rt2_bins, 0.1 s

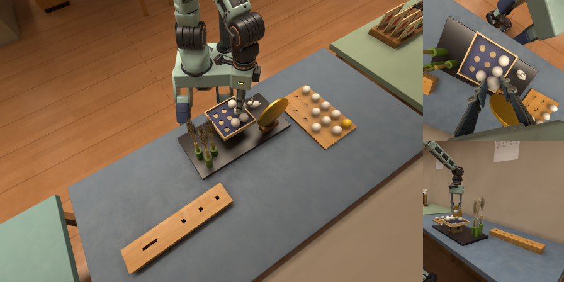R 318 189 175, -1 0 -100, -98 20 1, 35. Base. Camera 792 139 772, -47 -8 -88, -2 100 -8

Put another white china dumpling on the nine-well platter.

0 128 119 122 128 128 128 200 128 128 128
